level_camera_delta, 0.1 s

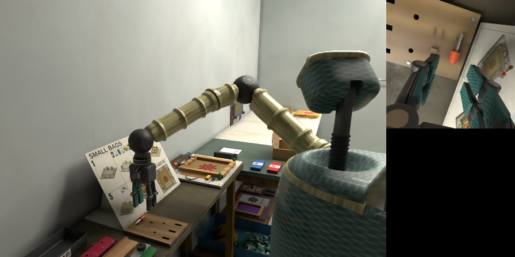R -180 534 986, 1 100 0, -90 1 43, 45. Camera 595, 0 25 97, 100 1 0

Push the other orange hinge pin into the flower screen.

R500507500500500500483
